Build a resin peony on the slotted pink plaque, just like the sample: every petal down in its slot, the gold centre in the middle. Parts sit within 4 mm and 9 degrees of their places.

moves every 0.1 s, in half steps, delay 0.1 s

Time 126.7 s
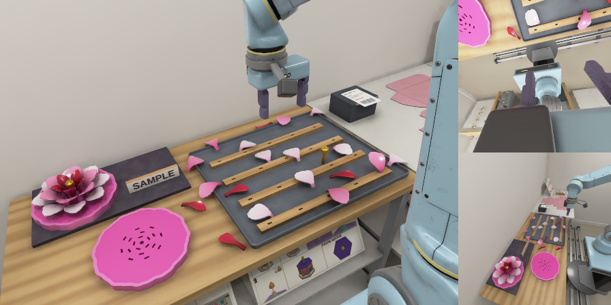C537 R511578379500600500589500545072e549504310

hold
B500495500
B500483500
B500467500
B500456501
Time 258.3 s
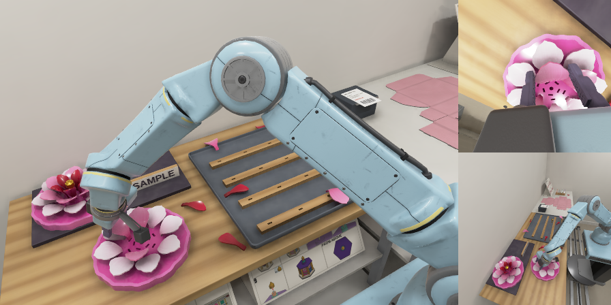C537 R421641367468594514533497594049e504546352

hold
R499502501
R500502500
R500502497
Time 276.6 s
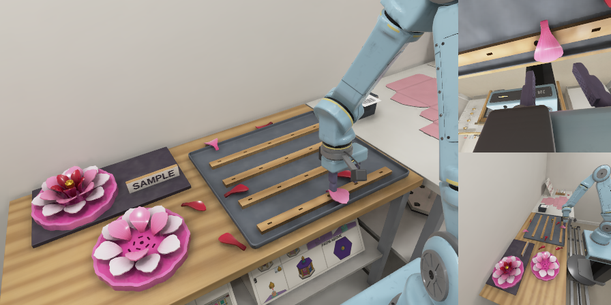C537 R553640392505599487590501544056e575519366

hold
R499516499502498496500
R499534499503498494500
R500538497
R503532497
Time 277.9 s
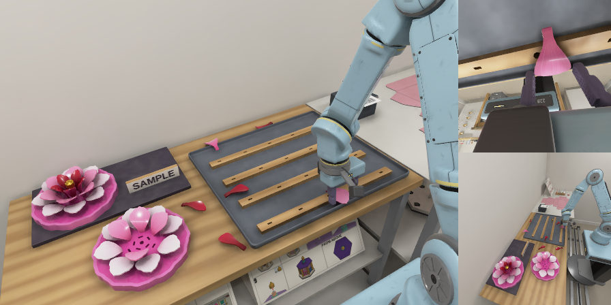C537 R554650392508599489589498545056e570524373

hold
hold
R499498501
R499488501
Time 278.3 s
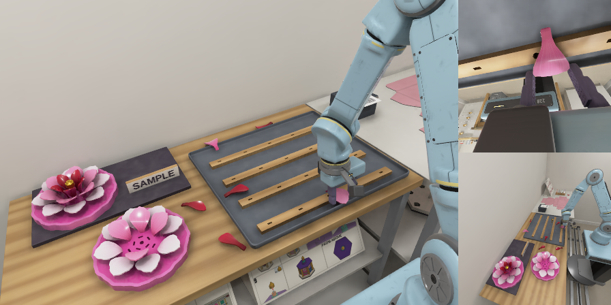C537 R554650392508599489589498545049e570524373

R500472500
R500454497
R499446499
R500462500
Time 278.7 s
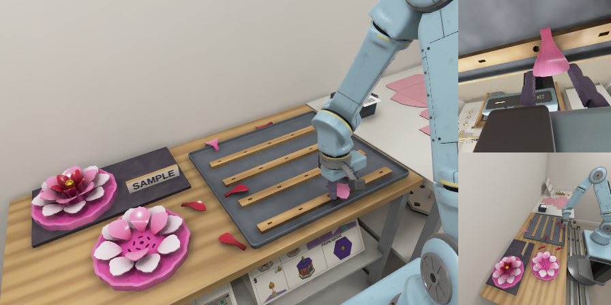C537 R554644392508599489589498545049e572521368

hold
hold
hold
R493486498500502500500
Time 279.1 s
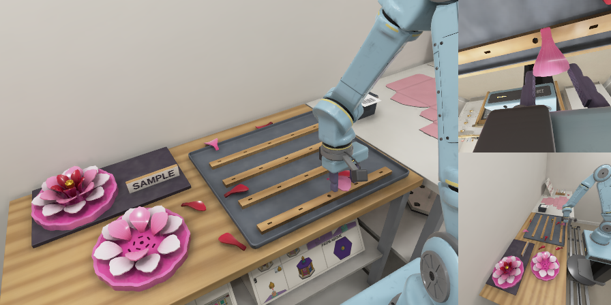C537 R554639392508599489589498545049e574518364

R486472497499506501500e511488482
R476468495497516506500e514490482
R466472493492524510500
R448474488490528509500
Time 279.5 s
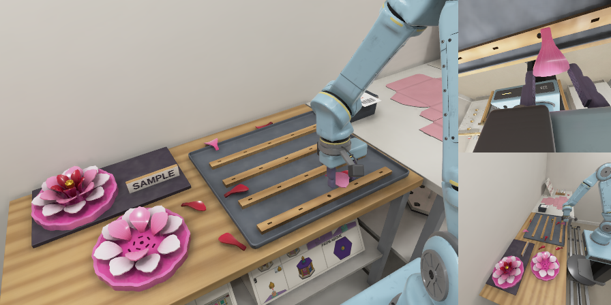C537 R551635391505599487592500540049e575517361

R434476484488530511500
R417478481488530511500
R403478477487530509500
R395482477487528509500
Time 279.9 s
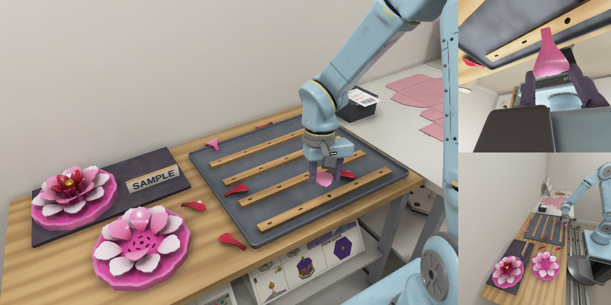C537 R537629388494598480598510518049e573516360

R395486477487526509500
R396488475488524508500
R394490475487524506500
R395494477487522506500
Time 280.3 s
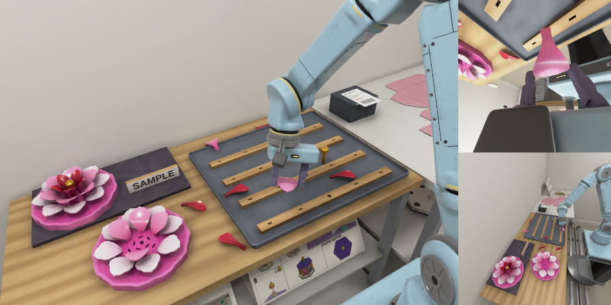C537 R514626383484595473599516497049e566518362

R396496478487522506500
R395498477488520505500e454526523
R392500477487520504500
R393500478487520504500
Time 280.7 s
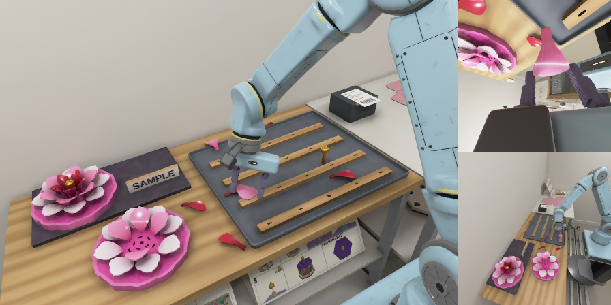C537 R491624378475591467596519479049e555522366

R395502477486520505500
R395504477486522505500
R393508478484522504500
R395508477484520504500
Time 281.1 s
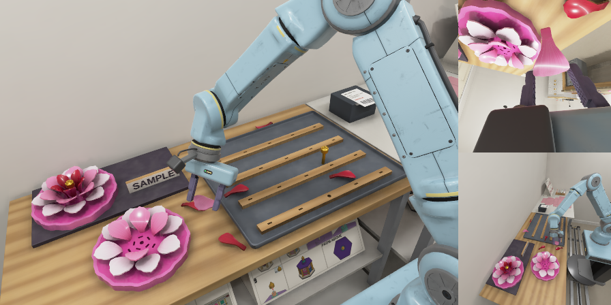C537 R467625373467587462591518462049e543529370

R396512478483522505500
R398514480481524503500
R400518480479524503500e443556514
R409522480476524503500e450558519
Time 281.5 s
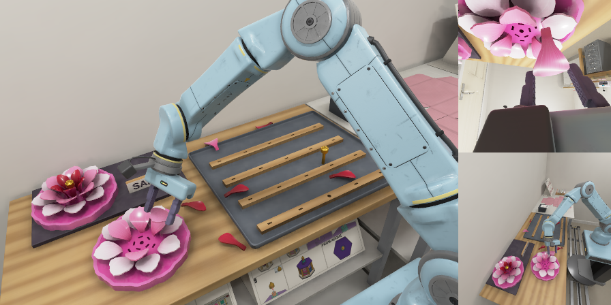C537 R441627367458579456582512443049e525542372

R423522484476524503500e457554515
R440522487477522502500e467548514
R457524491482518501500e477542516
R469526496487512501500e481536515
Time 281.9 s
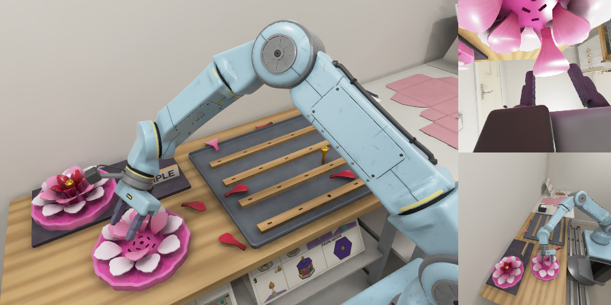C537 R427631363450571451572503431049e519550374

R479530498493508501500
R487524498
R496514501
R500506500
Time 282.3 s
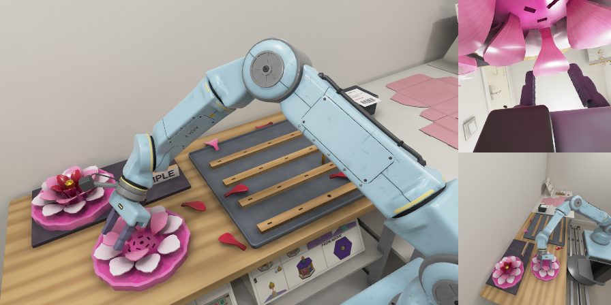C537 R422637363446568450567498426049e515557377

hold
R500500500
hold
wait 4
R500502500497500500500
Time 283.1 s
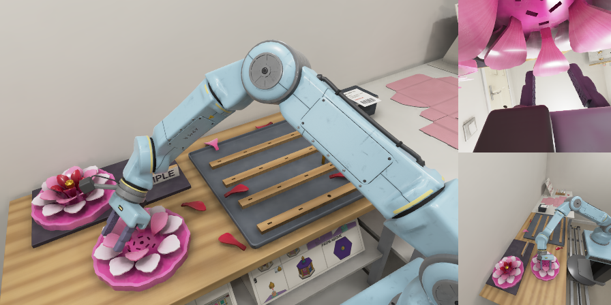C537 R421638363446568450567498426049e515557377

R499506499
R499508499499498501500
R499510499
R501510501500500500500
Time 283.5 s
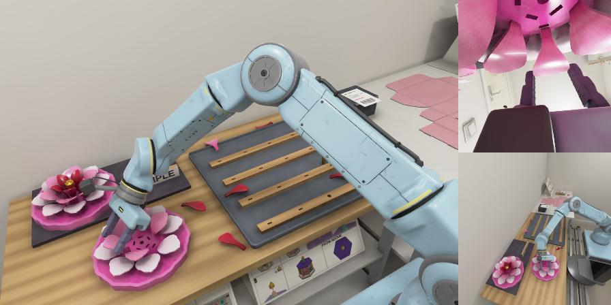C537 R421639362446567449568498426049e515558377

R500512500
R500512500
R500514500
hold
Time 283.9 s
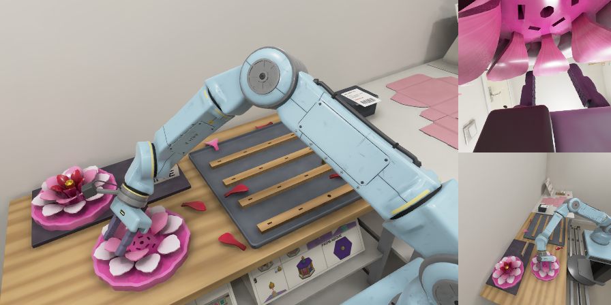C537 R421642362446567449568498426049e514560378

R500502500
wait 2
R500500500500500500515
R500500500500500500506
hold
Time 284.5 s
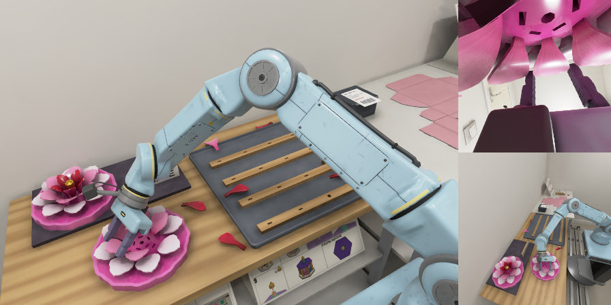C537 R421642362446567449568498426050e514561378

hold
R501498501
R501496504
R501488507
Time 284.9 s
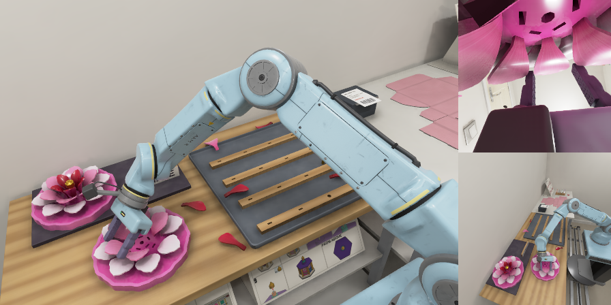C537 R421642362446567449568498426055e514561378

R505478509
R512470513506498500500
R516468523513494502500
R518472532518490502504
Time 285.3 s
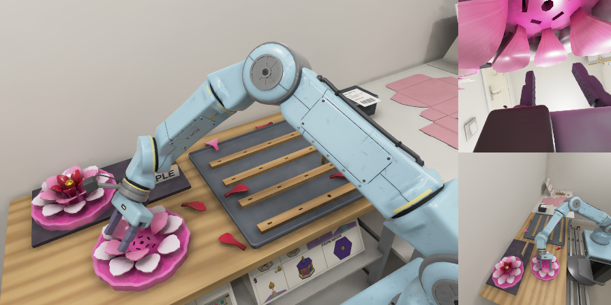C537 R423637365447568450568500427055e517556377

R520480536524486503500
R521484541530482503500
R525488548531482501500
R528490558531482501500
